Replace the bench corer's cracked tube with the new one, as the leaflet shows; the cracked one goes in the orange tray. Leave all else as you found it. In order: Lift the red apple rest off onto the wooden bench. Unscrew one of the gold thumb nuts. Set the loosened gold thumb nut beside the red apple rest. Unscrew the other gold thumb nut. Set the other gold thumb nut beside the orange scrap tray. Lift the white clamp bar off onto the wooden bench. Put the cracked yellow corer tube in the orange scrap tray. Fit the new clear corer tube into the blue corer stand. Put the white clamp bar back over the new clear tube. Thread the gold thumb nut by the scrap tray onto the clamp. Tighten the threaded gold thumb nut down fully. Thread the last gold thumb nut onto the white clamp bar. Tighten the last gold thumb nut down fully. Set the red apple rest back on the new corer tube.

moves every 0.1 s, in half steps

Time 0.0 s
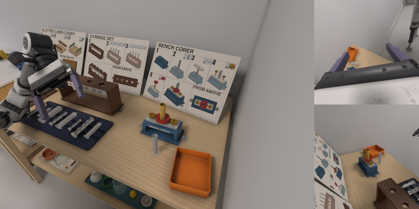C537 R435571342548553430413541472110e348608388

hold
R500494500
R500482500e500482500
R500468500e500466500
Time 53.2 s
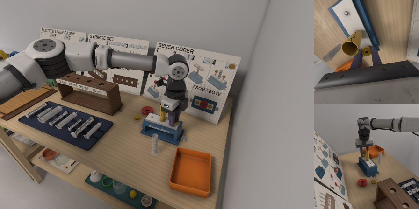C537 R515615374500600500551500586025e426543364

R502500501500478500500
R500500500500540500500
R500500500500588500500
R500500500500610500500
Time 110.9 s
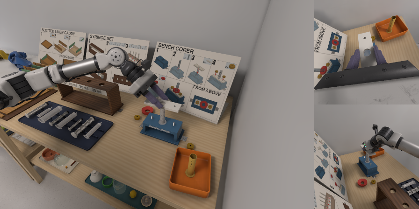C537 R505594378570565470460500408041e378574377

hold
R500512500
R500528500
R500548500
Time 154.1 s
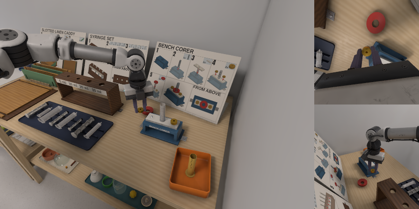C537 R481616394500600500592500539026e394539374

R546456460500398500500
R546462460498402499500
R545472462498410499500
R537492468500436500500
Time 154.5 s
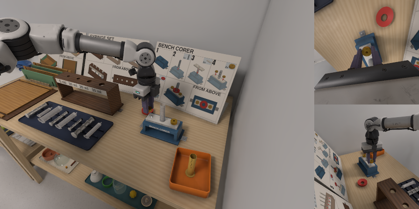C537 R490608386500600500547500588026e403532370

R526508478500462500500
R515516489500482500500
R504514495
R500510500
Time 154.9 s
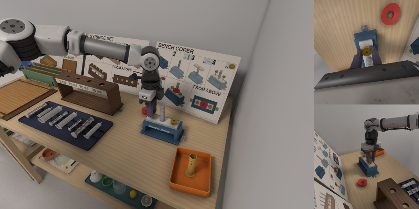C537 R493611383499600500536500593026e407532369

R499506502
hold
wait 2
R500500500
R497502500
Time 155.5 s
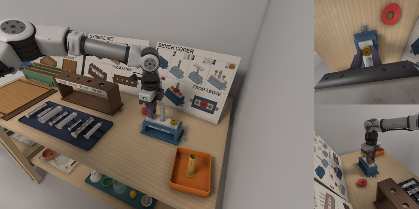C537 R493612383500600500537500593026e407533369

R497506500
R499508502
R500508500
R500508500
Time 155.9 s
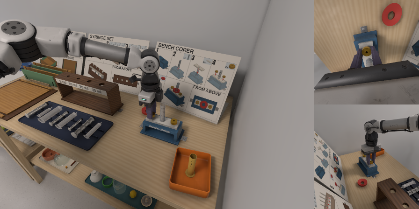C537 R493614383499600500537500593026e406533369

R500506500
hold
hold
R500504500500546500500
R500504500500592500500
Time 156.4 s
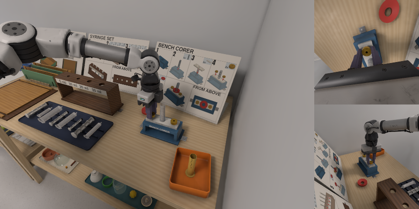C537 R493614383500600500556500583026e406534370

R500504500500612500500
R500504500500614500500
R500504500500614500500
R500504500500614500500
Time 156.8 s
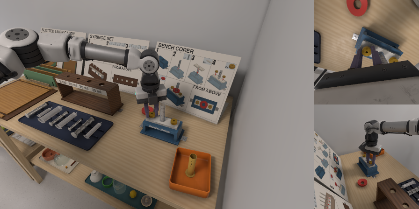C537 R493614383500600500599500514026e405538371

R500504500500614500500
R500504500502614501500
R500504500502614501500
R500504500500614500500
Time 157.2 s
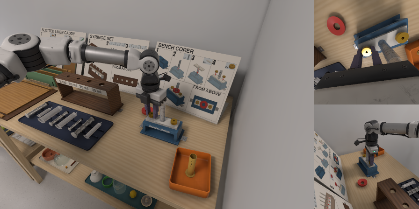C537 R493614383500600500577500436026e404542373

R498504499499614502500
R498504499502614501500
R500502500502614501500
R500502500500616503500
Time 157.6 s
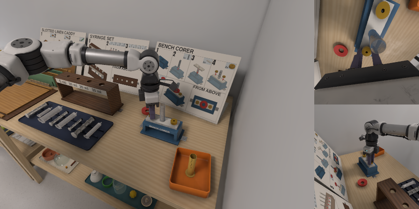C537 R493614383500600500515500401026e404545373

R500502500500616503500
R500502500500612500500
R499502502500612500500
R499502502502614501500
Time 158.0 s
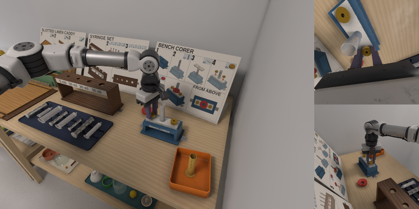C537 R493614383500600500428500431026e404548374

R499502502502614501500
R499502502502612501500
R500502500500612500500
R502502501500612500500
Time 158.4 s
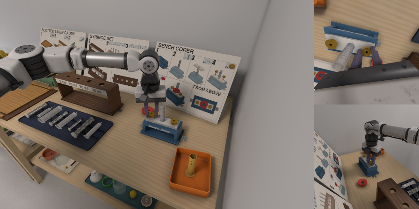C537 R493614383500600500400500496026e403550374

R502502501502612501500
R502500501502614501500
R502500501502614501500
R502500501500606500510
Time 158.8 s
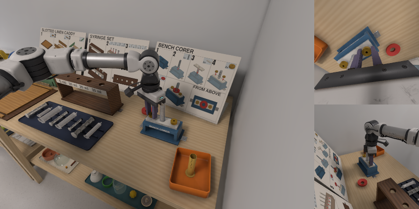C537 R493614383500600500438500578026e403552374

R502500501500568500508
R502500501502520501500
R500500500500460500500
R500500500501414498500
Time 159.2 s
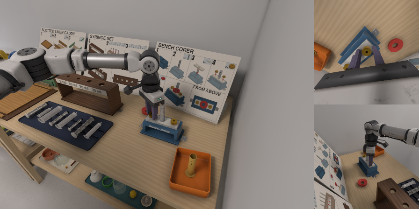C537 R493614383500600500437500578034e404552374

R500500500501392498500
R501500498500388500500
R501500498498386499500
R500500500498386499500
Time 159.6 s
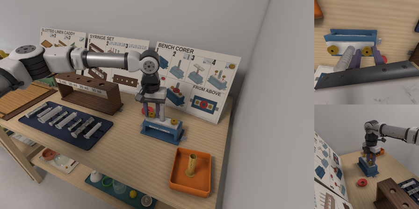C537 R493614383500600500400500505034e404551374

R499500502498388499500
R500500500500388500500
R500500500500386500500
R500500500500386500500
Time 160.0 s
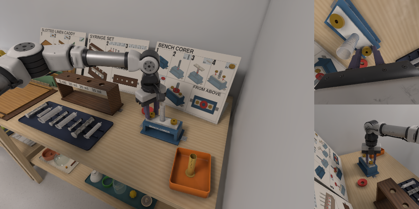C537 R493614383500600500422500437034e404549374

R500500500498388499500
R501500498500388497500
R500500500501388498500
R500500500500388500500
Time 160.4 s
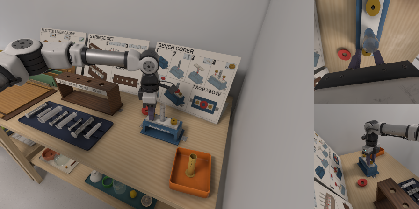C537 R493614383500600500504500400034e404546373

R500500500498386499500
R500500500500386500500
R500500500500388500500
R500500500498388499500
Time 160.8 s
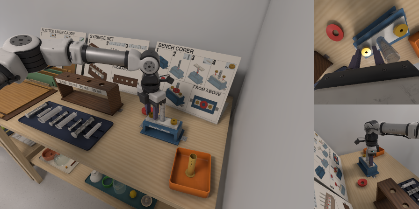C537 R493614383500600500577500436034e405543373

R500500500498388499500
R499500502500386500500
R500498500500386500500
R500500500500388500500
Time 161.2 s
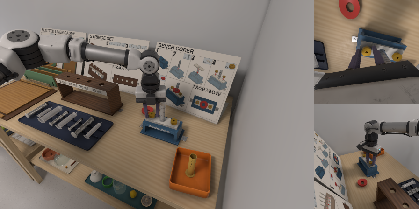C537 R493614383500600500599500515034e405540372

R500500500500388500500
R500500500500388500500
R500498500500388500500
R500500500500394500488
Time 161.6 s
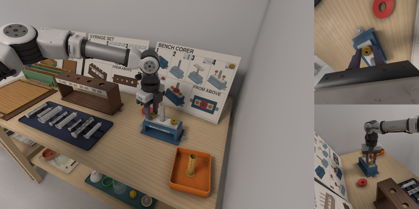C537 R493614383500600500556500583034e406535370

R500500500500430500500
R500500500500472500500
hold
hold
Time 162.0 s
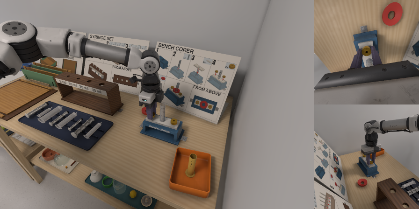C537 R493614383499600500536500593026e407534369

R500500500500500500493
hold
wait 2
R500500500500546500500
R500500500500592500500
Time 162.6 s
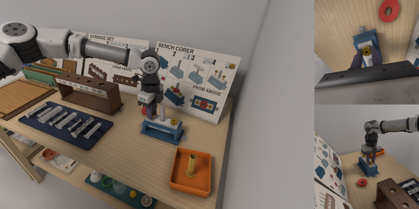C537 R493614383500600500557500582025e406534370

R500500500500612500500
R500500500500612500500
R500500500500612500500
R500500500500614500500
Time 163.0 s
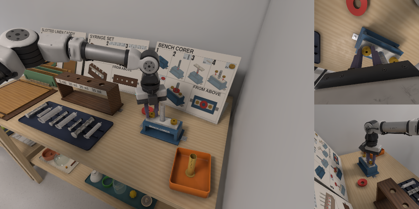C537 R493614383500600500599500514025e405539371

R500500500500614500500
R502500501502612501500
R502500501502612501500
R502500501500612500500
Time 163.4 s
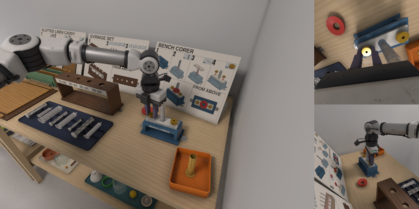C537 R493614383500600500577500436025e404542373

R502500501500614500500
R502500501500614500500
R502500501500612500500
R502500501502612501500
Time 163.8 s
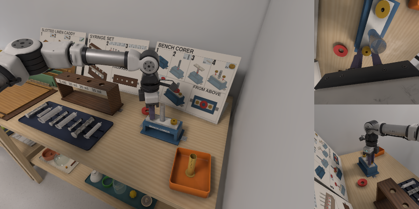C537 R493614383500600500514500401025e404546373

R502500501500614500500
R503500500500614500500
R502500501501612498500
R500500500500612500500
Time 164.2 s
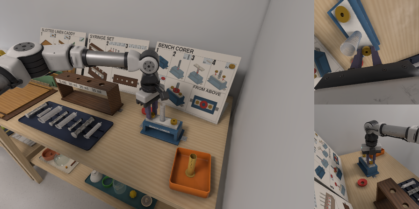C537 R493614383500600500428500430025e404548374

R500500500500612500500
R501500498500614500500
R501500498502614501500
R500500500502614501500
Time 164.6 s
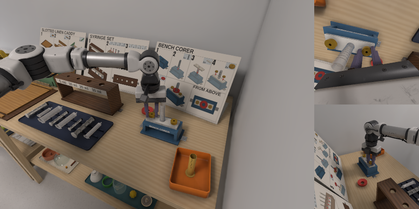C537 R493614383500600500400500507025e404551374

R500500500500612500500
R500500500500612500500
R500500500502612501500
R500500500502606501510
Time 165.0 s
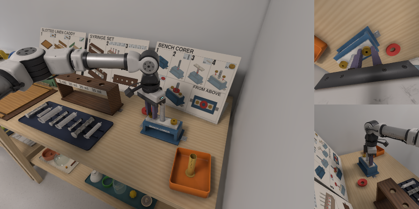C537 R493614383500600500437500578025e403552374

R500500500502570501509
R500500500500522500500
R500500500500460500500
R500500500500412500500
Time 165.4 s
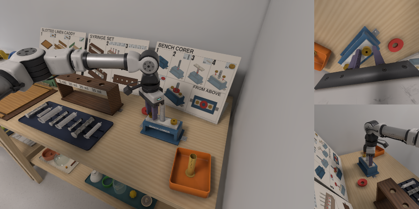C537 R493614383500600500437500578034e403553375

R500500500500390500500
R500500500500388500500
R500500500500388500500
R500500500500386500500
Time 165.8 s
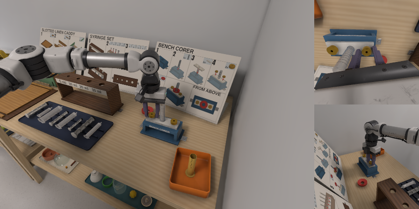C537 R493614383500600500400500506034e404551374

R500500500498386499500
R500500500498388499500
R500500500500388500500
R500500500500388500500
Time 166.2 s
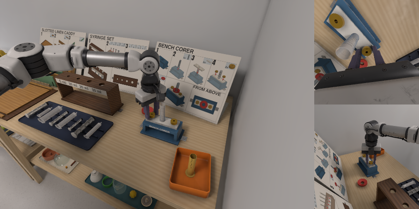C537 R493614383499600500429500430034e404549374

R500500500501388498500
R500500500501386498500
R500500500498386499500
R500500500498388499500
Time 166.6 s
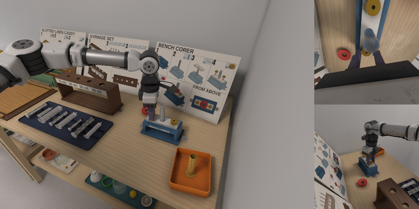C537 R493614383500600500505500400034e404546373

R500500500500388500500
R501500498500388500500
R500500500500388500500
R500500500500386500500
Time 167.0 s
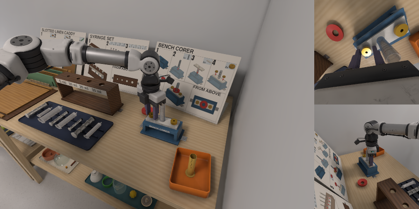C537 R493614383499600500577500436034e405543373

R500498500501386498500
R500498500501388498500
R500500500498388499500
R500502500498388499500
